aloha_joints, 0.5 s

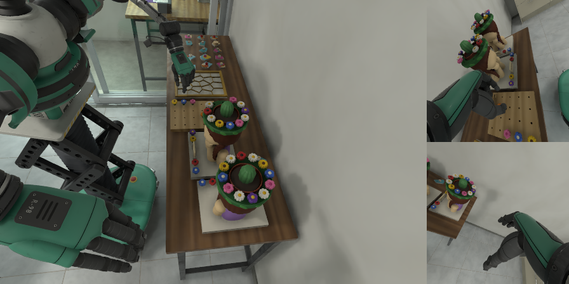R joints 2 71 47 114 79 -103 10, 367 -461 454, 0 0 -100, 100 0 0, 96, tips 15 -12 123, 21 106 124, 4 106 125, -13 107 122, -28 104 102. L joints 68 85 -76 128 88 -46 -10, 385 211 216, -1 -1 -100, -62 78 0, 21, tips 15 -22 124, 15 -73 125, 6 -43 74, -10 -40 66, -22 -39 60. Torso joints 315. Base. Camera 510 -557 814, 4 63 -77, 99 6 10
[1.180, 1.476, -1.331, 2.242, 1.528, -0.797, -0.179, 0.22, 0.015, -0.022, 0.124, 0.015, -0.073, 0.125, 0.006, -0.043, 0.074, -0.010, -0.040, 0.066, -0.022, -0.039, 0.060, 0.043, 1.243, 0.817, 1.990, 1.385, -1.790, 0.177, 1.00, 0.015, -0.012, 0.123, 0.021, 0.106, 0.124, 0.004, 0.106, 0.125, -0.013, 0.107, 0.122, -0.028, 0.104, 0.102, 0.315, 0.000, 0.000, 0.000]

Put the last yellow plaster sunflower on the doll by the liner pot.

[0.985, 1.685, -1.489, 2.253, 1.235, -0.458, 0.048, 0.22, 0.015, -0.022, 0.124, 0.015, -0.072, 0.125, 0.006, -0.044, 0.074, -0.010, -0.040, 0.065, -0.021, -0.039, 0.060, 0.043, 1.244, 0.815, 1.990, 1.385, -1.789, 0.178, 1.00, 0.015, -0.012, 0.123, 0.021, 0.106, 0.124, 0.004, 0.106, 0.125, -0.013, 0.107, 0.122, -0.028, 0.104, 0.102, 0.315, 0.000, 0.000, 0.000]
